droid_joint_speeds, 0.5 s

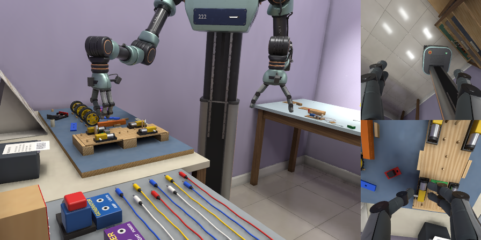R joints 23 14 77 14 -100 -66, 538 -341 121, 0 0 -100, 46 89 1, 25, tips 0 -22 145, 12 21 147, -12 21 146. L joints -28 8 137 8 -108 96, 257 254 147, 0 0 -100, 0 -100 0, 126, tips 0 75 145, 12 -74 147, -12 -74 147. Torso joints 934. Base. Camera 1413 192 379, -93 -25 -27, -27 96 4

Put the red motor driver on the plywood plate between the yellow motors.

[-0.32, 0.34, 0.11, 0.35, 0.17, -0.63, 0.80, 0.000, 0.000, 0.000, 0.000, 0.000, 0.000, 0.000, 0.000, 0.000, 0.01, 0.01, -0.01, 0.01, 0.00, 0.01, 0.00, 0.000, 0.000, 0.000, 0.000, 0.000, 0.000, 0.000, 0.000, 0.000, 0.000, 0.000, 0.000, 0.000]
